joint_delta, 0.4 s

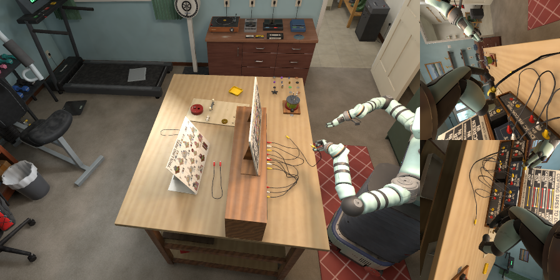R joints 73 62 -47 121 72 -76 13, 565 -122 173, 62 -22 -75, 33 95 0, 10, tips 15 24 91, 14 56 92, 5 37 62. L joints 83 81 -54 124 79 -54 -4, 561 170 232, 73 15 -67, -20 98 0, 1, tips 14 -29 90, 22 -46 91, 6 -38 53. Torso joints 171. Base. Camera 416 1234 1413, 44 -49 -76, -79 -61 -6

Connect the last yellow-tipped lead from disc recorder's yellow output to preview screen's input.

R500500500500500499500501t500500500i500501499m500500500 L484516495499533518476499t503496499i494504498m500500500 B500500500
